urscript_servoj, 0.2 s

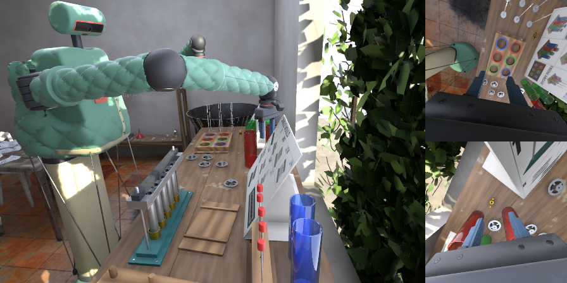R joints 97 11 -106 77 -80 77 -81, 859 123 163, -1 0 -100, -57 -82 1, 54. L joints 121 88 -99 137 -73 104 -29, 465 435 372, 0 0 -100, 99 17 0, 46. Torso joints 742. Camera 947 -961 510, -28 90 -32, 96 28 -7
servoj([1.6873, 0.1863, -1.8507, 1.3449, -1.3976, 1.3435, -1.4084]) # right
rq_move(130) # right
servoj([2.1110, 1.5296, -1.7298, 2.3882, -1.2779, 1.8116, -0.5057]) # left
rq_move(147) # left
set_torso([0.742])

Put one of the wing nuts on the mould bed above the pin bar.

servoj([1.6553, 0.1669, -1.8726, 1.3182, -1.4217, 1.3093, -1.4284]) # right
servoj([2.1136, 1.5273, -1.7275, 2.3889, -1.2736, 1.8135, -0.5023]) # left
set_torso([0.740])
